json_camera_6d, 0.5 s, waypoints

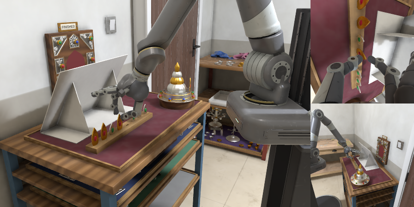R -127 40 1036, -41 76 51, -77 -58 25, 14, tips 0 -11 175, 30 126 155, 0 26 179, -30 127 155. Base. Camera 486, 0 -94 -34
{"arm": {"position": [-0.127, 0.040, 1.036], "rotation": [-0.487, 0.296, -0.822, -0.773, -0.585, 0.247], "gripper": 0.014, "thumb": [0.000, -0.011, 0.175], "index": [0.030, 0.126, 0.155], "middle": [0.000, 0.026, 0.179], "ring": [-0.030, 0.127, 0.155]}, "base": [0.000, 0.000, 0.000]}

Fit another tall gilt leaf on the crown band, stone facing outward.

{"arm": {"position": [-0.127, 0.052, 1.041], "rotation": [-0.487, 0.296, -0.822, -0.772, -0.585, 0.247], "gripper": 0.013, "thumb": [0.000, -0.011, 0.175], "index": [0.030, 0.126, 0.155], "middle": [0.000, 0.027, 0.179], "ring": [-0.030, 0.127, 0.155]}, "base": [0.000, 0.000, 0.000]}
